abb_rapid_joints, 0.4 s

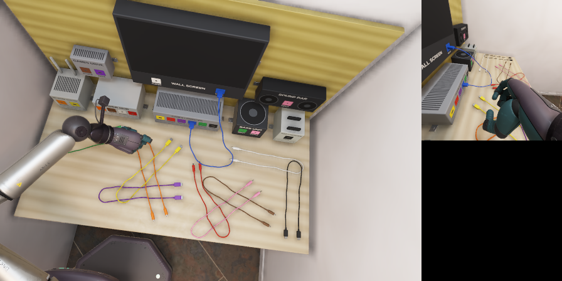R joints -52 70 -85 86 31 56 98, 625 -76 201, 44 -18 -88, -31 -95 4, 13, tips 17 27 107, 18 67 107, 6 44 74, -10 40 66, -22 39 60. Torso joints 620. Base. Camera 310 -265 1158, 33 -6 -94, 12 -99 11
MoveAbsJ [-52.1,70.1,-84.9,86.4,31.5,55.6,97.9], vmax, fine, tool0;
g_MoveTo 13.0;
Set_thumb [17.3,27.1,106.5];
Set_index [17.6,66.5,107.3];
Set_middle [6.4,43.6,74.3];
Set_ring [-10.1,40.2,65.9];
Set_little [-21.5,38.8,59.8];
Set_torso [620.3];
Set_base [0.0,0.0,0.0];

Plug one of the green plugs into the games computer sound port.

MoveAbsJ [-46.2,79.3,-81.0,64.2,33.1,84.8,122.5], vmax, fine, tool0;
g_MoveTo 11.8;
Set_thumb [17.4,29.1,106.6];
Set_index [17.6,64.5,107.7];
Set_middle [6.4,43.7,74.3];
Set_ring [-10.2,40.1,65.1];
Set_little [-21.4,38.8,59.7];
Set_base [-0.1,-0.1,0.0];
